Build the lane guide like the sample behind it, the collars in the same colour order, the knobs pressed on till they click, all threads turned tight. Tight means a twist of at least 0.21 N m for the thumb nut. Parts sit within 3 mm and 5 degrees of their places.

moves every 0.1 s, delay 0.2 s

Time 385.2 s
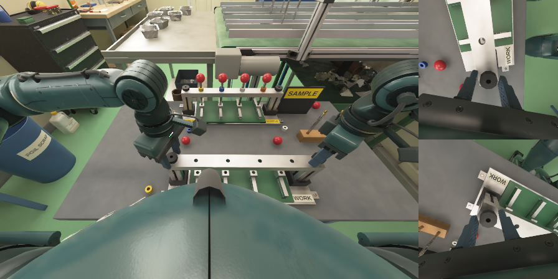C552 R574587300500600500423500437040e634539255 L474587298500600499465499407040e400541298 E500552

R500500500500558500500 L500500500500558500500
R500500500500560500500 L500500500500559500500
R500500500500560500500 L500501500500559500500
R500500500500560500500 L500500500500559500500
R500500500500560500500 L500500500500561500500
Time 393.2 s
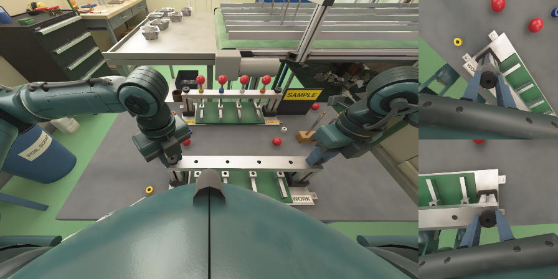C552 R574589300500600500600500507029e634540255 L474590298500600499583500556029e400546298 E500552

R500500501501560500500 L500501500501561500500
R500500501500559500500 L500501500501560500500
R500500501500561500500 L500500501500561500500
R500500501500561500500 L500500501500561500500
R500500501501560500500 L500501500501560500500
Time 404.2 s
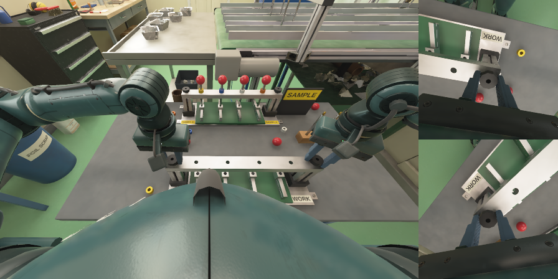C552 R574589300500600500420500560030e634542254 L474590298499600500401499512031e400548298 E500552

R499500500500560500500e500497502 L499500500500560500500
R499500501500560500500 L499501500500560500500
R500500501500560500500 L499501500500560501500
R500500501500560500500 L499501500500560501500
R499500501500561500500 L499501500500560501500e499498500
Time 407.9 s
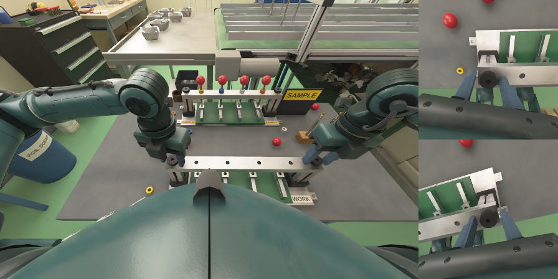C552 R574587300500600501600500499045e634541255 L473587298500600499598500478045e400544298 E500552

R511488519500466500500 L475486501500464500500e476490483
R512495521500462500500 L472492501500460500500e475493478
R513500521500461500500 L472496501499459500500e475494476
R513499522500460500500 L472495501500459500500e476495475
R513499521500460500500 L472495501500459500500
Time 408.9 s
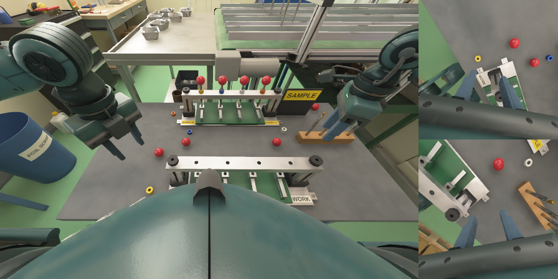C552 R586579321500600500531500595045e631542263 L447576298500600499544501590045e377537273 E500552

R513499521500460500500 L472495501500459500500
R513499521501460500500 L472495501500459501500
R513499522501461500500 L472495501500460500500
R513499522500461500500 L472495501500460500500
R512499521500461500500 L472495501499460500500
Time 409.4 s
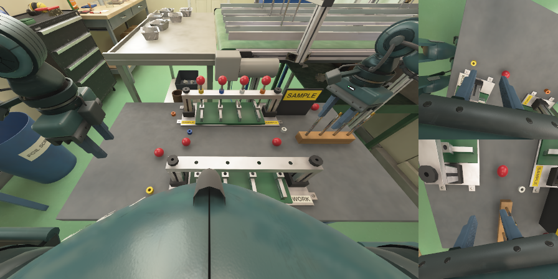C552 R592578331500600500467500594045e629543268 L434574298500600500478500598045e371537261 E500552

R512499521501461500500e494496513 L473495501499460500500
R512499520501463500500 L473495501500460501500
R512499518500466499500 L472495501500459501500
R508504513500475499500 L473495501500461500500
R505508509500484500500 L475495501500464500500
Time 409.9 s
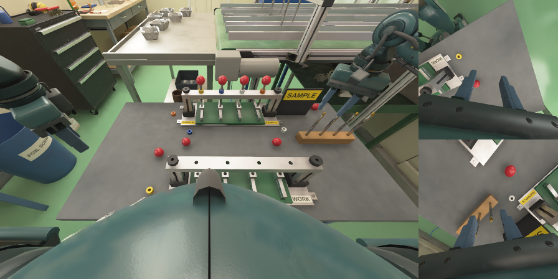C552 R599578343500600500411500545045e625543276 L417570298500600499413500550045e367537246 E500552

R502507504501492500500 L481496500500472500500
R501503501 L487498500500480501500
L493499500500489501500
hold
hold
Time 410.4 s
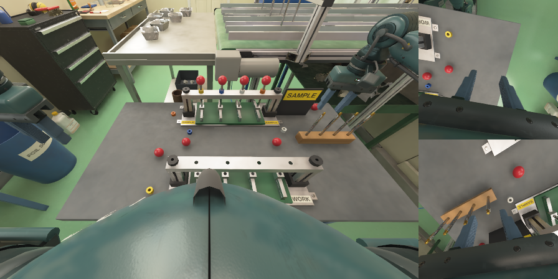C552 R601580347500600501403500525045e624543277 L407569298500600499400500499045e366537240 E500552

hold
R500508500500500500487e500507500 Le500506502
R500518500
R500525500
R500527500
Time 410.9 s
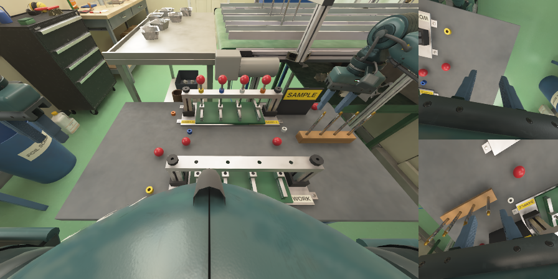C552 R601581347500600501403500525040e624543277 L407567298500600499400500498045e366536241 E500552

R500526500
R500520500
R500511500
hold
hold
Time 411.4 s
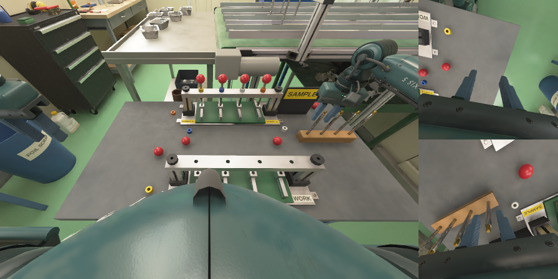C552 R601593347500600501403500525032e625547276 L407567298500600499400500498045e366537241 E500552

hold
R500499500499500500468
hold
hold
hold
hold
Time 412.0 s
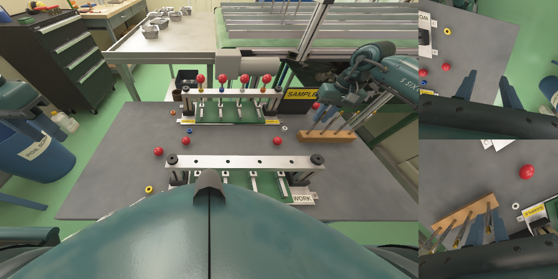C552 R601593347500600500403500525014e625547276 L407567298500600499400500498045e366537241 E500552

hold
R500494500
R500484500501500500500
R496470499
R489459495
R474460490
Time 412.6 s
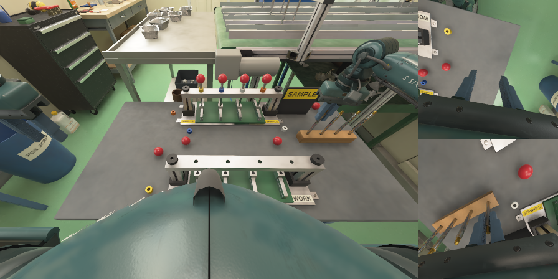C552 R601590347500600500403500525009e625546276 L407567298500600499400500498045e366537241 E500552

R458473483
R448484479e495493509
R445487477e495490509
R444487477e492485513 Le500500500
R443488477e488485517
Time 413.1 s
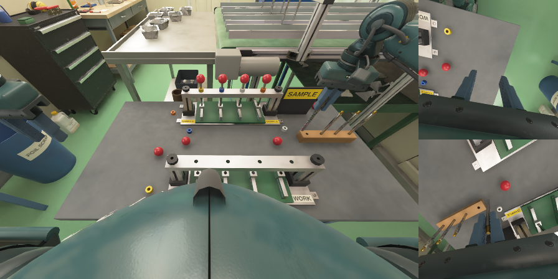C552 R582573338501600501403501525009e623541280 L407567298500600499400500498045e366537241 E500552

R443488477e485480519
R443488477e480481523
R443487477e477479524
R443487477e472477525
R443487477e468479526
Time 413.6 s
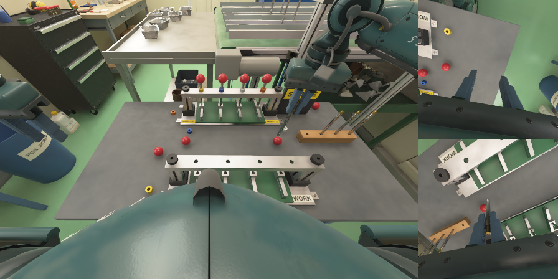C552 R555567327501600501403501525009e616533288 L407567298500600499400500498045e366537241 E500552

R443487477e463483527
R444487477e458484526
R444488477e455483523
R444487477e451482520
R443487477e449481516
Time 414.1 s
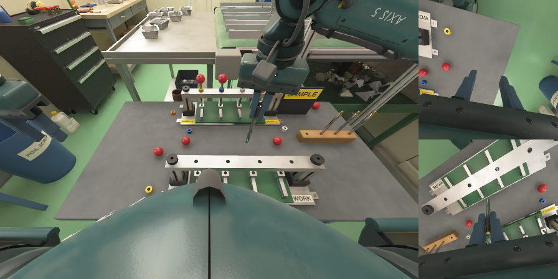C552 R525561314501600501403500525009e597523302 L407567298500600499400500498045e366537241 E500552

R446490478
R450494479
R460503484
R478514492
R493517498
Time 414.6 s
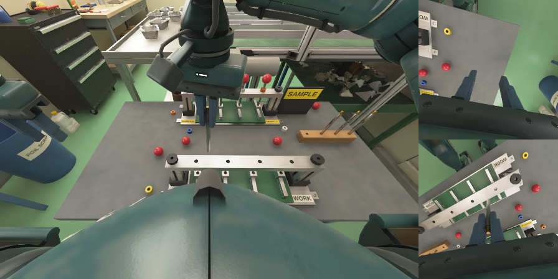C552 R496555301501600501403501525009e570513309 L407567298500600499400500498045e366537241 E500552

R499510499
hold
hold
hold
R501500500
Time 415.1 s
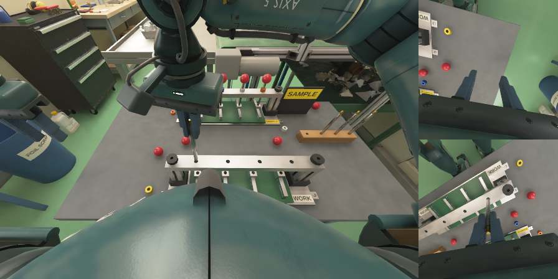C552 R490560299500600501403500525009e564515310 L407567298500600499400500498045e366537241 E500552

R501501500
R500503500
R500505500
R500505500
R500505500
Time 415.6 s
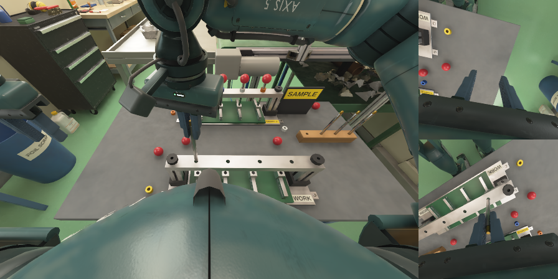C552 R491562298500600501403500525009e564516310 L407567298500600499400500498045e366537241 E500552

R500506500
R500506500
R500506500
hold
hold
